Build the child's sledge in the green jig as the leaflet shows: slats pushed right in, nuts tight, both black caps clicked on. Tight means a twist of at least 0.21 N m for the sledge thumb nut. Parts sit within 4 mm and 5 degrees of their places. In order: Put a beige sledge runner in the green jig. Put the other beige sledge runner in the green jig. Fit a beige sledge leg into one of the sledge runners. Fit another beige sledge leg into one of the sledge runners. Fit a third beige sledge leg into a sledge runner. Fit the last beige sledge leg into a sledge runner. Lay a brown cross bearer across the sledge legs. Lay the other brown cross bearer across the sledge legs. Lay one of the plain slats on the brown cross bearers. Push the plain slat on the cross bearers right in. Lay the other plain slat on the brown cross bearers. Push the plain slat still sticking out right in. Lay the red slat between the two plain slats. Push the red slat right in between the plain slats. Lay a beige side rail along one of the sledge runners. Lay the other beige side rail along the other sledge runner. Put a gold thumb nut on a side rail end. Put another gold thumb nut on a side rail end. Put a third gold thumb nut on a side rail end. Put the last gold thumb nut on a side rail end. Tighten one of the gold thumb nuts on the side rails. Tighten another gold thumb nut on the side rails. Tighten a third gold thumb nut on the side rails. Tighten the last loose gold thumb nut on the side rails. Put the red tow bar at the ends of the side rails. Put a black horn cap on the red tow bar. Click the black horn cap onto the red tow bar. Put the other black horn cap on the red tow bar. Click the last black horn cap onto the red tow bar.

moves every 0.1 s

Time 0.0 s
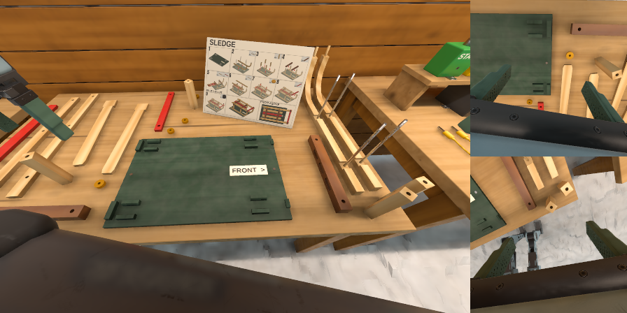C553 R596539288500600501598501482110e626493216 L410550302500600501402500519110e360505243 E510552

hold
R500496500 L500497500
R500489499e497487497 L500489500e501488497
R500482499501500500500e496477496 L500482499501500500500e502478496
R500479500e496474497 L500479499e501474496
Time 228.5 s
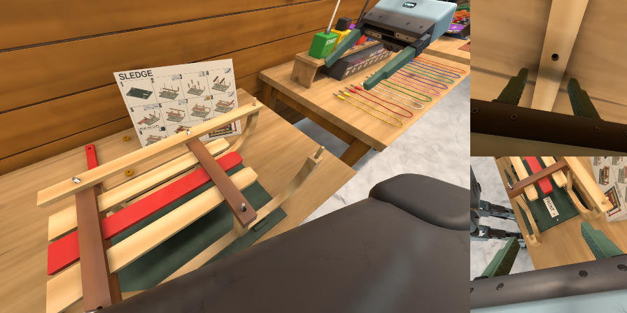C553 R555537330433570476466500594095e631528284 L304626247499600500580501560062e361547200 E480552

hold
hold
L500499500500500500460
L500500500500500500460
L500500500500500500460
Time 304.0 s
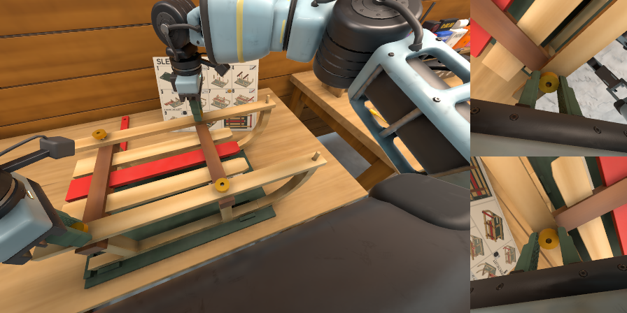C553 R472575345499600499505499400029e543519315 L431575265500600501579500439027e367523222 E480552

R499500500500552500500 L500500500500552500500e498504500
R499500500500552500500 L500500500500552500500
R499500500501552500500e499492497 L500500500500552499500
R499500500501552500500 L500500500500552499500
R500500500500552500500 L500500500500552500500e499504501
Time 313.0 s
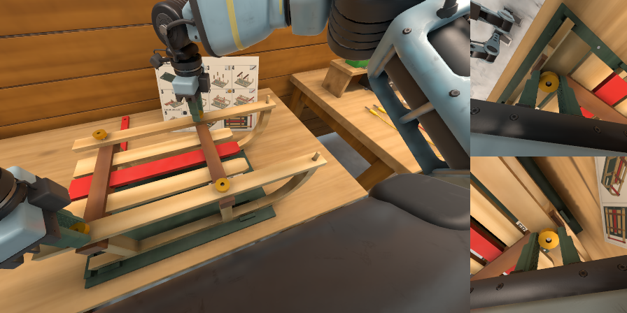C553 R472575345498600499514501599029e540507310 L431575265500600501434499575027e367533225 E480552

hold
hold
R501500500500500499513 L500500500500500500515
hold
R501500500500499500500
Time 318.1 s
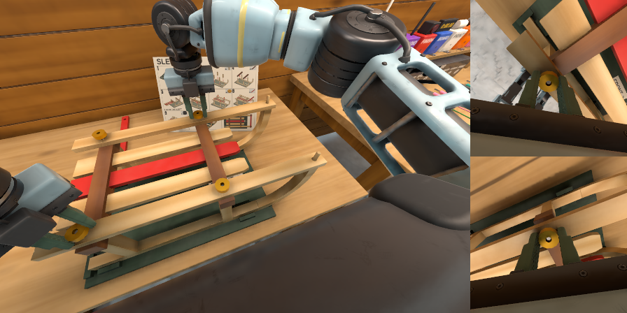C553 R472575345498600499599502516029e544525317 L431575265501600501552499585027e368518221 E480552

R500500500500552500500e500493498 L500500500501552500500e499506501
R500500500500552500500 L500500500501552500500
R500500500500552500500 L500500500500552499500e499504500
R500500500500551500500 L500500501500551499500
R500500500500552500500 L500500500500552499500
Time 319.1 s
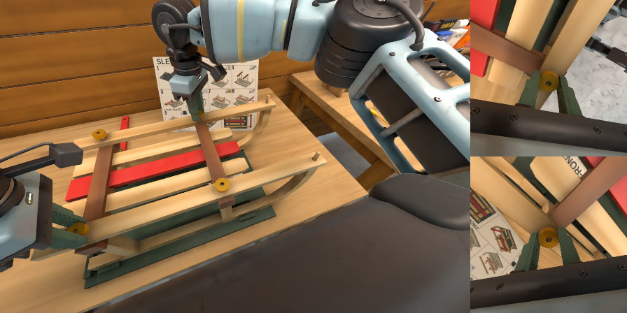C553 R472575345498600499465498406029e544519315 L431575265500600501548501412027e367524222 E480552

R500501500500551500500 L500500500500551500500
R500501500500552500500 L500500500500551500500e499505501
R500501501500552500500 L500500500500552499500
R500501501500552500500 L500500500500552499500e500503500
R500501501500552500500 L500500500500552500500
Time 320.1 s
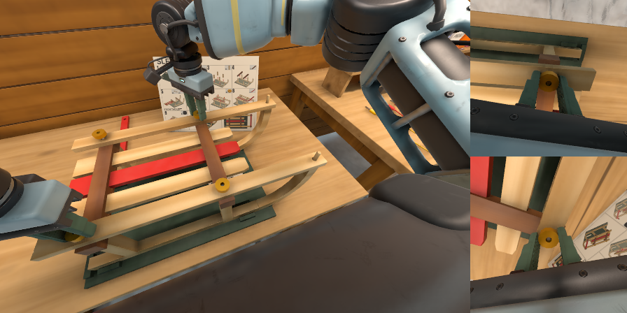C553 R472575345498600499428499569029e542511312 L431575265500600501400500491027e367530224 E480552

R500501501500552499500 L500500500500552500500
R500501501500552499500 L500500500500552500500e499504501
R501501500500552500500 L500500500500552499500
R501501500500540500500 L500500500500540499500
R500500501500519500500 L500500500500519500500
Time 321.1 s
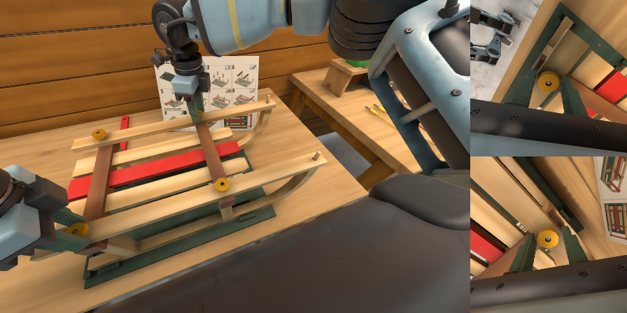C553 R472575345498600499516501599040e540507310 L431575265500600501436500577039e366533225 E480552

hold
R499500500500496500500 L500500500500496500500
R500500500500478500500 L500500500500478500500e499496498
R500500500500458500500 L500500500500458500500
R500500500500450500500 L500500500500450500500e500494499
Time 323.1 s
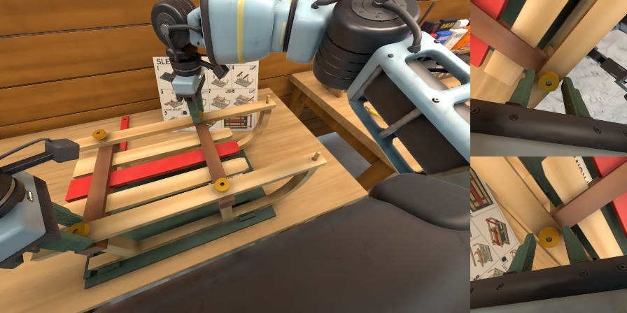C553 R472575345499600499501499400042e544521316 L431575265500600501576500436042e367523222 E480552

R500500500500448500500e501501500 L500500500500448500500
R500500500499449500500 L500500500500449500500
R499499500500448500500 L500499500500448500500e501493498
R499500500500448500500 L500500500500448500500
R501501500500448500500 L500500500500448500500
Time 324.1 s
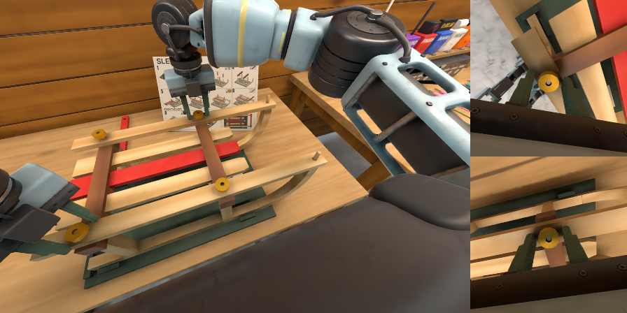C553 R472575345498600499591502541042e544525317 L431575265501600501528499596042e368517220 E480552

R500499500500470500500 L500499500500470500500
L500500500
R500500500 L500500500500499500500
R500500500500500500460 L500500500500500500460
R500500500500500500460 L500500500500500500460
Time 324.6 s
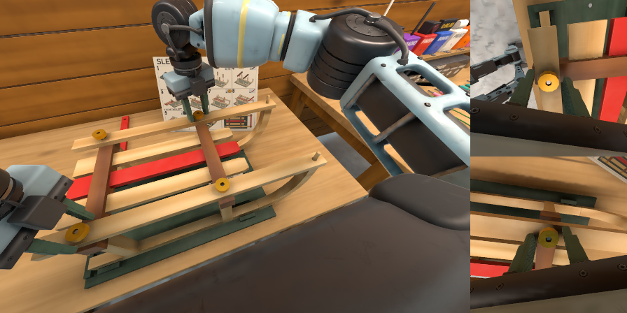C553 R472575345498600499577502564042e544526317 L431575265501600501501499600041e368516220 E480552

R500500500500500500460 L500500500500501500460
R500500500500500500471
R500500500500504500500 L500500500500504500500
R500500500500522500500 L500500500500522500500
R500500500500542500500 L500500500500541500500e500502501
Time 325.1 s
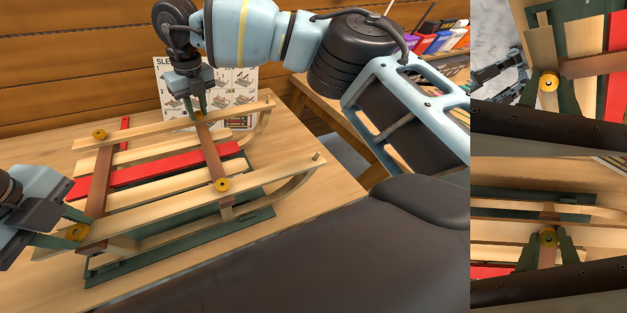C553 R472575345498600499585502552028e544525317 L431575265501600501517499599027e368517220 E480552

R500500500500550500500 L500500500500550500500
R500500500500552500500e499495499 L500500500500552500500
R500500500500552500500 L500500500500552500500
R500500500500552500500 L500500500500552500500e499503501
R500500500500552500500 L500500500500552500500
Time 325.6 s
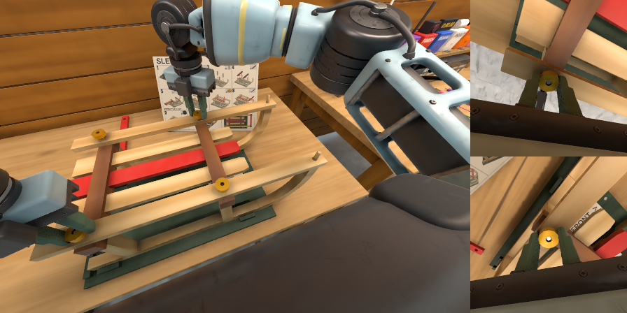C553 R472574345498600499594501467028e544523316 L431574265500600501587499550027e368519221 E480552

R500500500500552500500 L500500500500552500500
R499500500500552500500e498493498 L500500500500552500500
R499500500500552500500 L500500500500552500500
R499500500500552500500 L500500500500552499500e499504500
R499500500500552500500 L500500500500552499500
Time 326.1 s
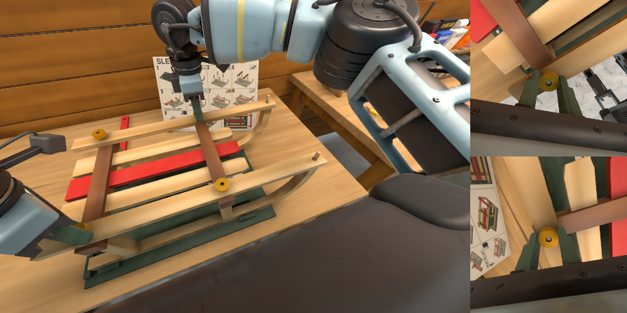C553 R472574345499600499514499401028e544520316 L431575265500600501584500446027e367523222 E480552

R499500500500552500500 L500500500500552499500
R499500500500552500500 L500500500500552499500e499504500
R500500500500552500500 L500500500500552499500
R500501500500552500500 L500500500500552499500
R499500500500552500500e499492497 L500500500500552500500e499506501
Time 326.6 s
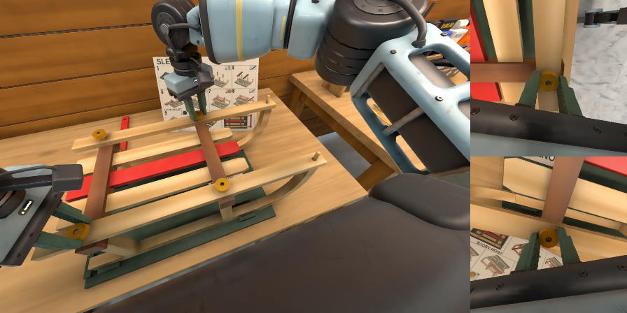C553 R472575345499600499425498434028e543518315 L431575265500600501501501400027e367526223 E480552

R499500501500552500500 L500500500500551500500
R500500501501553500500 L500500500500552500500e499505501
R500500501501552500500 L500500500500552500500
R500500501500553500500 L500500500500553500500e500503501
R500500500500553500500 L500500500500553500500
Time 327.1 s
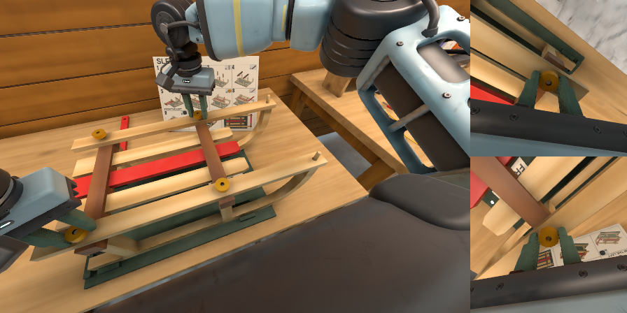C553 R472574345498600499404499526030e543514313 L431574265500600501418501443029e367528223 E480552

R500500500500553500500e497491496 L500500500500554500500
R500500500500549500500 L500500500500550500500
R500500500500530500500 L500500500500531500500
R500500500500511500500
hold
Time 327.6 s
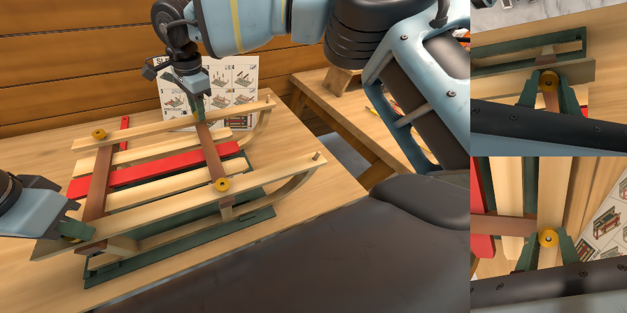C553 R472575344499600499440500580028e542511312 L431574265500600501400500507028e366531224 E480552

L500500500500501500500
hold
R500500500500503500500
R500500500500512500500
R500500500500519500500
R500500500500514500500
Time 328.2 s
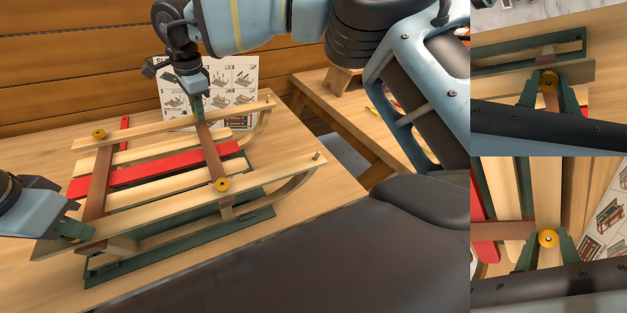C553 R472575344498600499453500588029e542510312 L431574265500600501400500507028e366531224 E480552

R500500500500506500500
hold
hold
R500500500500500500515 L500500500500501500516
hold
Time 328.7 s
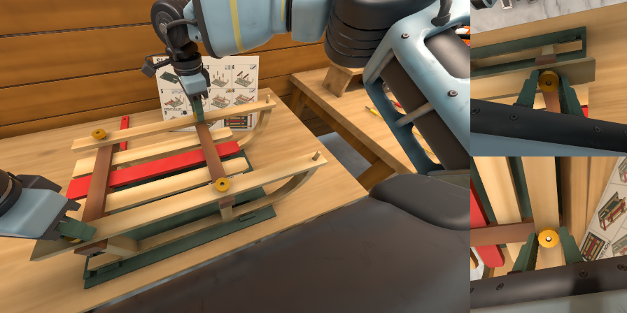C553 R472575344498600499457500590041e541510312 L431574265500600501400500508038e366531224 E480552

hold
hold
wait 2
R500500500500482500500
R500501500500466500460
R500501500500476500460
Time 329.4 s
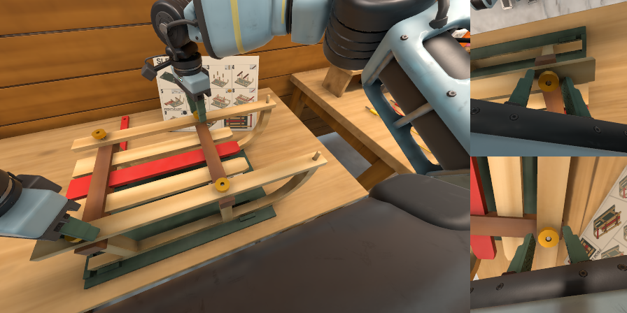C553 R472575344498600499436500577036e542511312 L431574265500600501400500508044e366531224 E480552

R500500500500492500463
hold
R500500500500501500500
R500500500500509500500
R500500500500516500500
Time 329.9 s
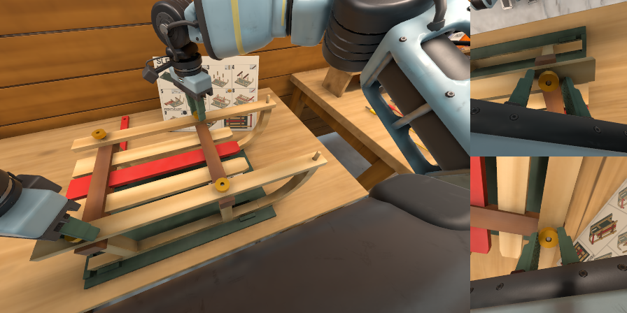C553 R472575344498600499431500573027e542512312 L431574265500600501400500508044e366531224 E480552

R500500500500513500500
hold
hold
R500500500500501500515
hold
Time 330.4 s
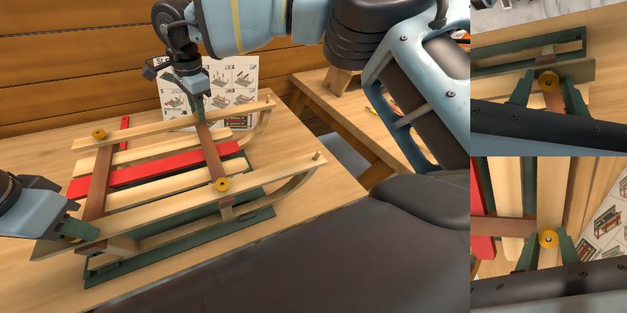C553 R472575344498600499442500581031e542511312 L431574265500600501400500508044e366531224 E480552

hold
hold
hold
hold
R500486499500498500504 L500487501500498500504
R501475497500493500500 L499476503500493500500e502486500
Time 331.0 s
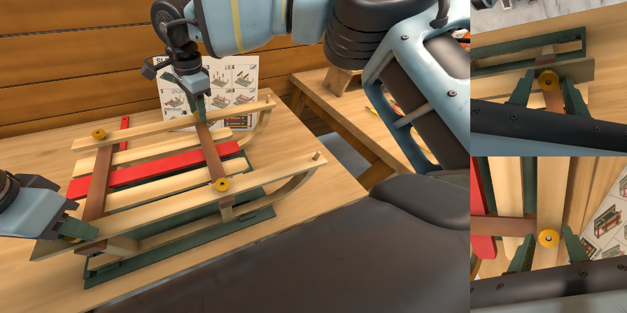C553 R472572344499600499441500581044e542510312 L431572265500600501400500507045e367530224 E480552

R503480490500476500500 L497481509500478500500e503485501
R506492484500459500500 L495492516499462500500
R507499481500452500500 L493498520499455500500
R507501481500450500500e515499503 L492500520500452500500
R507500480500449500500e514499502 L493500520501451500500
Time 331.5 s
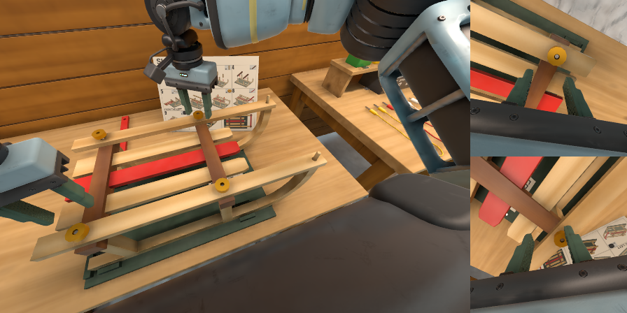C553 R474568337498600499405499531047e549508312 L429567272501600500413501450048e368525226 E480552

R507499479500448500500 L493500520500451500500e504494506
R508499480499449500500 L493500520500451500500e504494506
R507500480499449500500 L493499521500451500500e505493507
R507501480500449500500 L493500521500452500500
R507499480500449500500 L492500520500451501500
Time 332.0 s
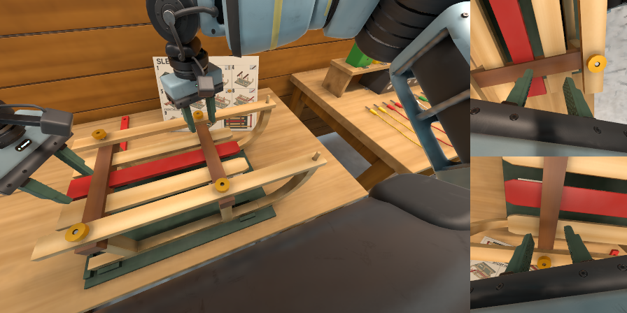C553 R478567326498600499422498438047e556510314 L425567284501600501489501401048e371522230 E480552

R507499480500449500500 L493500520500451501500
R508500480500449500500 L493500520500451500500e506493508
R507500480500449500500 L493500520500451500500e506492507
R507500480500449500500 L493499520500451500500e506494508
R507500480500449499500 L493500520500451500500e506497509
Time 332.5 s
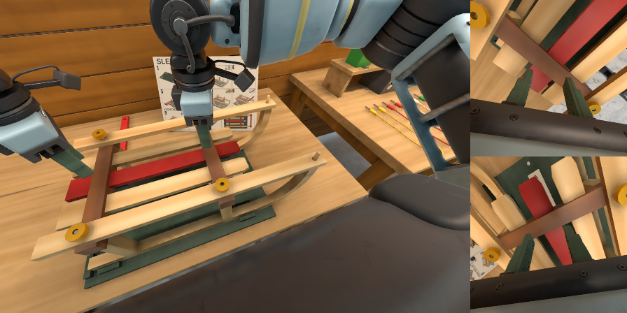C553 R483567313498600499518500402047e561513316 L420567296501600500580499440048e374519235 E480552

R507500480500449499500 L493500521500451501500e507496510
R507500480499449500500 L493500520500452501500e508494510
R507500480499449500500 L493499520501451501500e508493509
R507500480500449500500 L493500520500451500500e508496510
R507500480500449500500 L492500520500451500500e509496511
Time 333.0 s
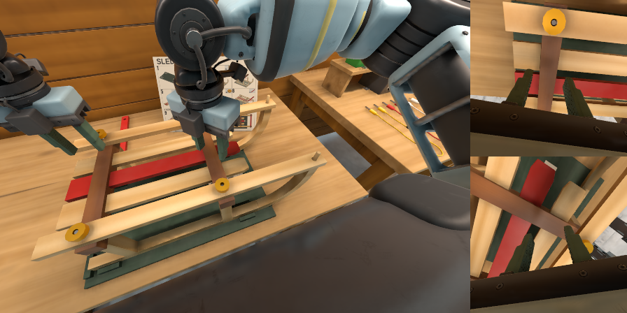C553 R487567302498600499592501461047e563517317 L416567308501600501596499529048e378517240 E480552

R507500480500449500500 L492500521500451501500e510495511
R508500480500449500500 L493500521500451500500e510496511
R508500480500449499500 L494500520500451500500
R507500480500449499500e498507502 L493500520500451501500
R506500480499450500500e496506501 L493501520500453501500
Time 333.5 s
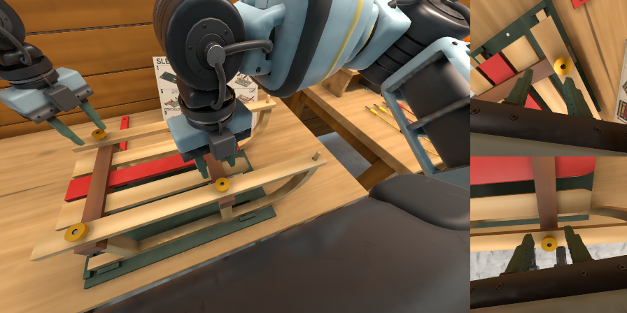C553 R491566292499600500589501546047e563521318 L413566318501600501541499591048e384515247 E480552

R506504482499454500500e498508502 L494504518500457500500
R504515488500469500500e498513503 L496515511500472500500
R502524495500487500500 L498524504500488500500
R501517498500496500500 L499517501
R500506500 L500506501501500500500
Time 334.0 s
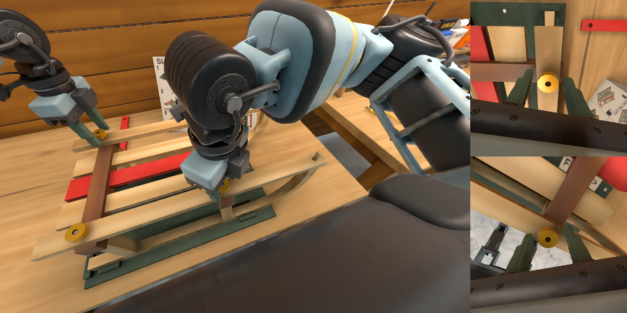C553 R493574285499600499549501587047e562527319 L411574324501600500488500599048e387517251 E480552

hold
L500500499
hold
hold
hold
R499499500
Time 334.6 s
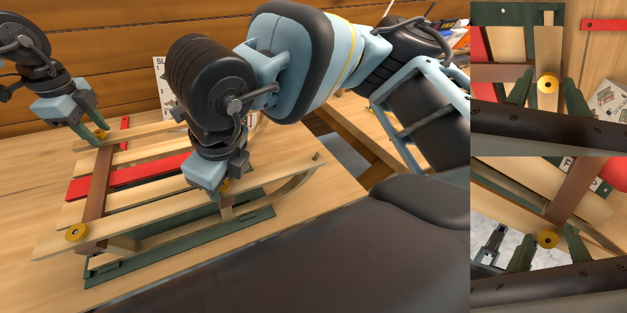C553 R493574286499600499549501587047e562527319 L411574324501600501489499599048e386517250 E480552

hold
R500500500
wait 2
L500499500
R500501499500500500460 L500499500500500500460
R500501499500500500460 L500499500500500500460
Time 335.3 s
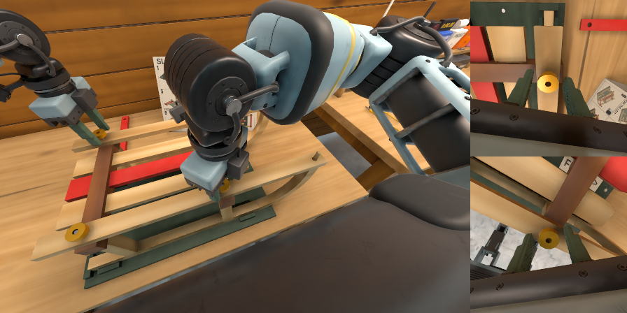C553 R493574285499600499549501587046e562527319 L411574324501600501489499599046e386517250 E480552

R500500500500500500460 L500500500500500500460
R500500500500500500469 L500500500500500500469
hold
hold
R500500500500504500500 L500500500500503500500
R500500500500521500500 L500500500500521500500
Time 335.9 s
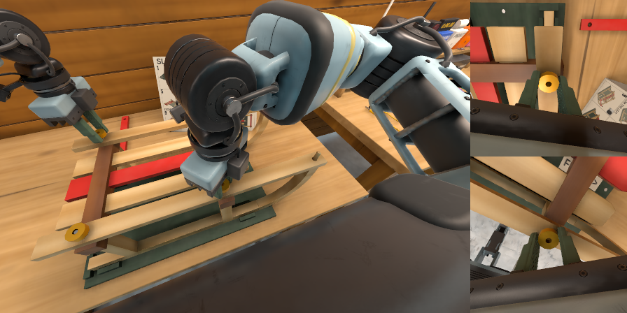C553 R493574285499600499549501587029e562527319 L411574324500600501489499599027e386517250 E480552

R500500500500540500500e501490498 L500500500500541500500
R500500500500549500500 L500500500500549500500
R500500500500550500500 L500500501500550500500
R500500500500550500500e501491498 L500500501500550500500
R500500500500550500500 L500500500500550500500
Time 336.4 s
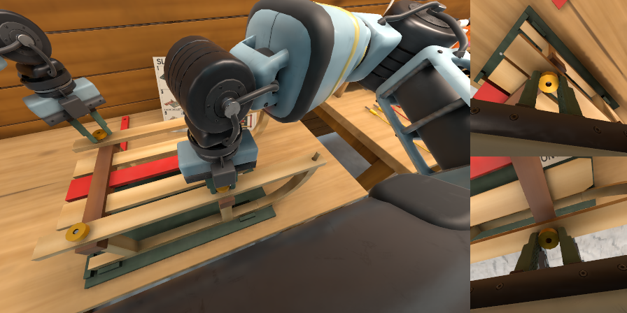C553 R493574286499600499597501526029e563523319 L411574324500600501563499577027e386520251 E480552

R500500500500550500500e501488497 L500501500500550500500
R500501500500550500500 L500501500500550500500
R500501500500550500500 L500501500500550500500e500502501
R500501500500550500500 L500501500500550500500
R500501500500550500500e500488496 L500501500500550500500
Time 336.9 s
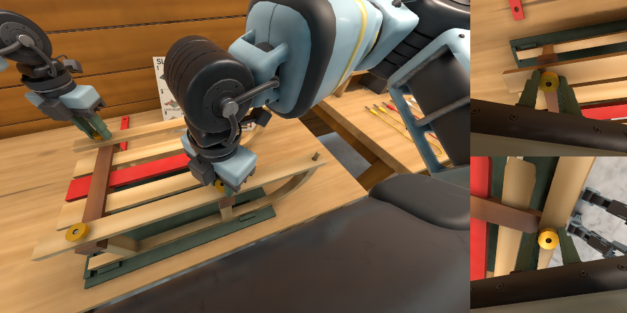C553 R493574285499600499570500429029e563517317 L411574324500600501599500484027e385522251 E480552

R500501500500550500500 L500501500500550500500
R500501500500550500500e500487495 L500501501500550500500
R500501500500550500500 L500501501500551500500
R500501500500550500500 L500501500500550500500
R500501500500550500500e499487495 L500501500500550500500e501501499
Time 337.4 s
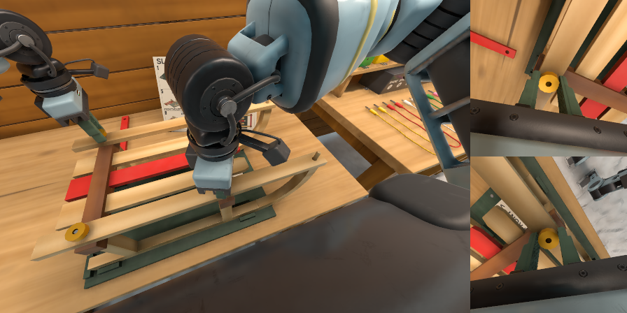C553 R493574285499600499482499402029e564510315 L411574324499600501543501410027e385525251 E480552

R500501500500550500500 L500501501500550499500
R500501500500550500500 L500501501500550499500
R500501500500550500500e498485492 L500501501500550500500
R500501500500550500500 L500501501500550500500
R500501500500550500500 L500501500500550500500
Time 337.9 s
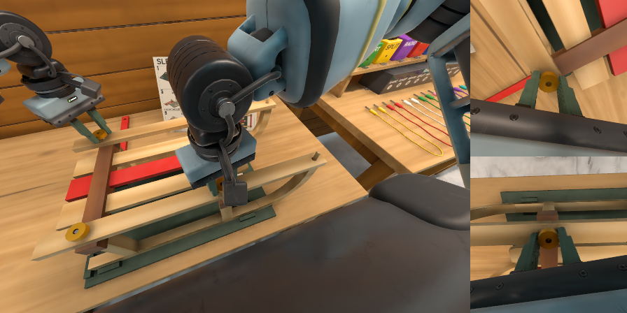C553 R492574285499600499409499458029e564502311 L411574324500600501451501413027e384527252 E480552

R500501500500550499500 L500501501500550500500e500501500
R500501500501550499500 L500501501499550500500
R500501500501550500500e498495497 L500501501500550500500
R500501500500550500500 L500501501500551500500
R500501500500547500500 L500501501499547500500
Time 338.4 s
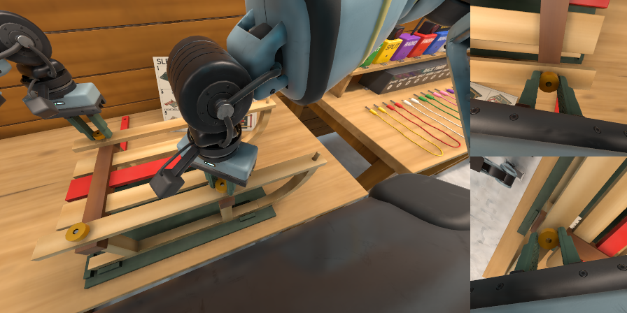C553 R492575285499600499413500550029e563497308 L411574324500600501400500490027e384528252 E480552

R500501500500529500500 L500501501500529500500
L500501501500510500500
hold
R500501500500500500500 L500501501500500500500
hold
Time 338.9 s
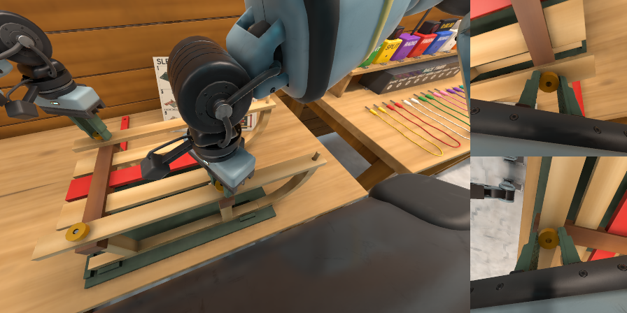C553 R492575285499600499429500571029e562495307 L411574324500600501401500516027e384528252 E480552

hold
R500501500500499500513 L500501501500500500515
hold
L500501500500499500500
hold
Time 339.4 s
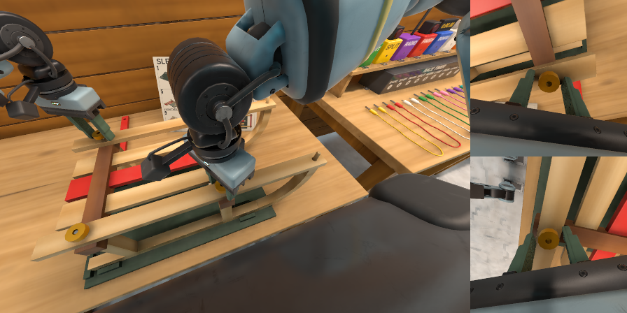C553 R492575285499600499429500570042e562495307 L411574324500600501401500516042e384528252 E480552

R500500499500496500500 L500500500500496500500
R500500500500479500500 L500500500500478500500
R500500500499460500500 L500500500500459500500e500496500
R500500501499451500500 L500500500500450500500
R499500500500449500500 L500499500500448500500
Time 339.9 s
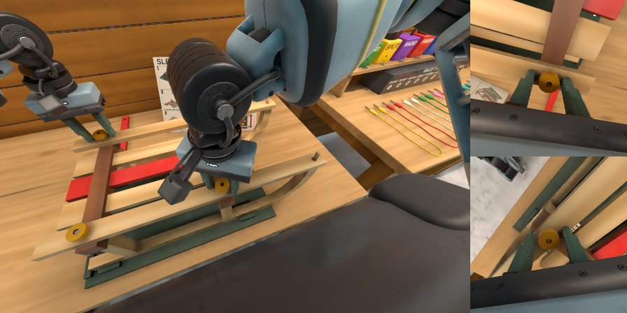C553 R492575285499600499401500517042e563501310 L411575324500600501410500456042e384528252 E480552

R499500500500450500500e501513507 L500500500500449500500
R500500500500450500500 L500500500500448500500
R501500500500449500500 L500500500500448500500e501495499
R500500500500449500500 L500500500500449500500
R500500500499450500500 L500500500500449500500
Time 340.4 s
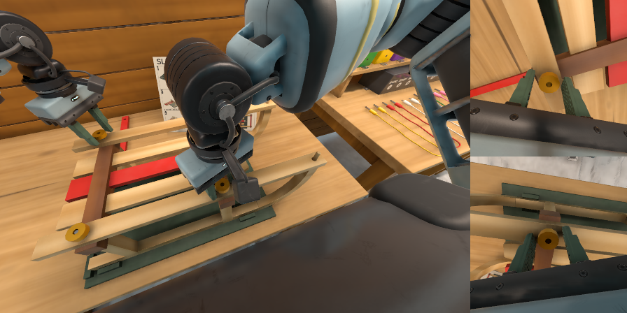C553 R492575285500600499430499428042e563508314 L411574324500600501488501401042e384526252 E480552

R500500500499450500500e501512505 L500500500500448501500
R500500500500450500500 L500500500500448501500
R500500500500449501500 L500500500500448500500
R500500500500449500500 L500500500500449500500e501494499
R500500500500450500500 L500500500500449500500
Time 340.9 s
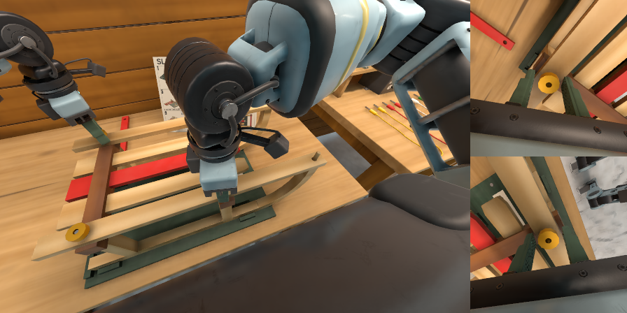C553 R493575285499600499510499401042e563515317 L411575324500600500570500428042e385524251 E480552

R500500500500450500500e500509503 L500499500501449500500
R500501500500450500500 L500500500500449500500
R500500500500449500500 L500500500500448500500
R500500500499450500500 L500500500500448501500
R500500500500450500500e499508502 L500500500500448501500e502493499
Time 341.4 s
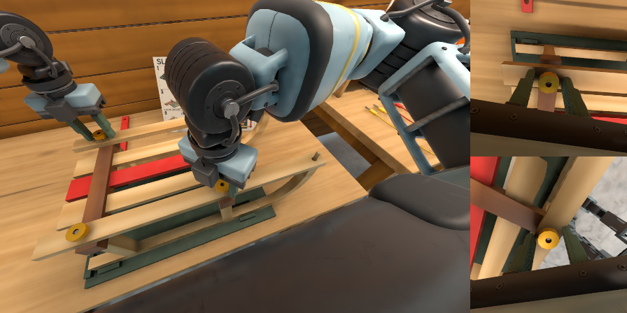C553 R493575285499600499592500460042e563522318 L411574324500600501596500528042e385522251 E480552

R500500500500450500500 L500500500500449500500
R500500500500449500500 L500500500500449500500
R499500500500449500500 L500499500500448500500
R500500500500450499500e498507502 L500500500500449500500
R500500500500450500500 L500500500500449500500
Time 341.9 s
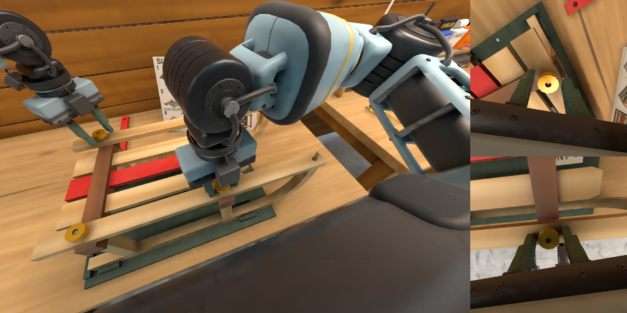C553 R493574285499600499585501553042e562527319 L410574324500600501530499595042e386519251 E480552

R500500500500450500500 L501500500500449500500
R500500500500450500500e498508501 L500500500500448500500e503491500
R500500500500449500500 L500500500500448500500
R500500500500453500500 L500500500500452501500
R500500500500471500500 L500500500500470500500
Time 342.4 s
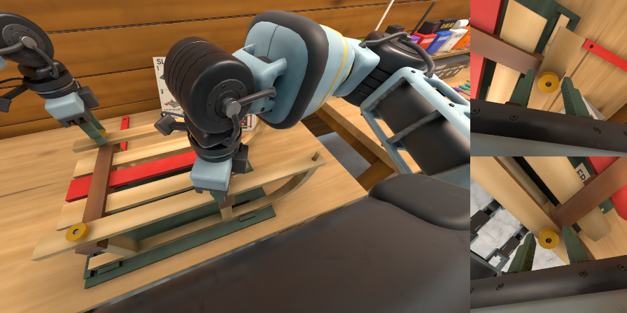C553 R493575286499600499512501599042e561532320 L411574324499600501442499581042e387516251 E480552

R500500500500490500500 L500499500
hold
R500500500500500500460 L500500500500500500460
R500500500500500500460 L500500500500500500460
R500500500500501500464 L500500500500500500461
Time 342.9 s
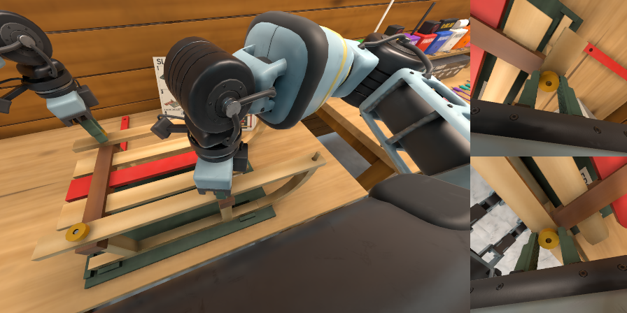C553 R493575286499600499508501600029e561533320 L411574324500600501439499579028e387516250 E480552

hold
R500500500500504500500 L500501500500504500500
R500500500500522500500e500494499 L500501500500523500500
R500500500500541500500 L499501500500542500500
R500500500500550500500e501488498 L499501500500550500500
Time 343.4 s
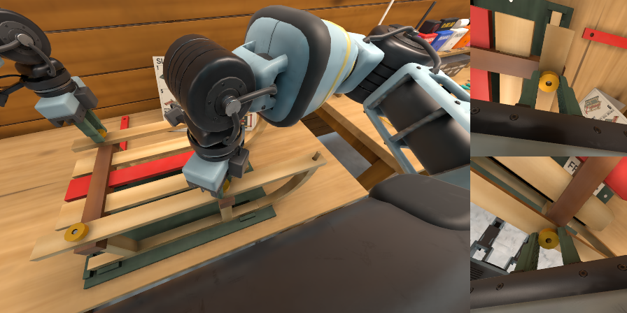C553 R493574285499600499540501592029e561530320 L411574324500600501468499595027e386517250 E480552

R500500500500552500500 L499501500500552500500
R500500500500552500500 L499501500500552500500e499502500
R500500500500552500500 L499501501500552500500
R500500500500552500500 L499501501500552500500
R500500500500552500500e501491498 L499501501500552500500
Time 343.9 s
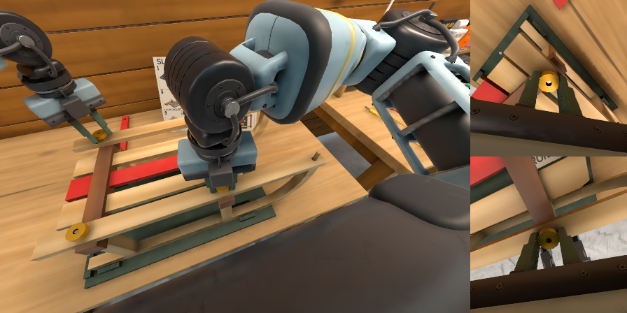C553 R493575286499600499600501507029e562525319 L411574324500600501569499572027e386520251 E480552

R500500500500552500500 L499501501500552500500
R500500500500552500500e501488497 L500501501500552500500
R500500500500552500500 L500501501500552500500
R500500500500552500500 L500501501500552500500
R500500500500552500500e500487496 L500501501500552500500
